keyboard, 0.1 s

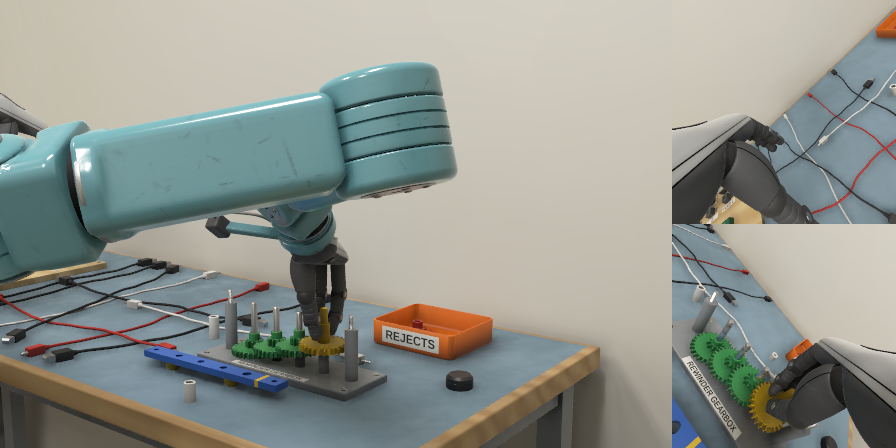R -20 307 1038, 3 100 7, 39 -7 92, 5, tips 16 36 124, 23 53 125, 7 59 125. L -449 169 1288, 0 100 0, -62 0 -78, 96, tips 15 12 123, 21 -106 124, 4 -106 125. Base. Camera 375, 0 17 98, 100 1 0

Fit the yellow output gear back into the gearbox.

R> z3 thumb 0 -1 0 index 0 1 -1 middle 0 1 1
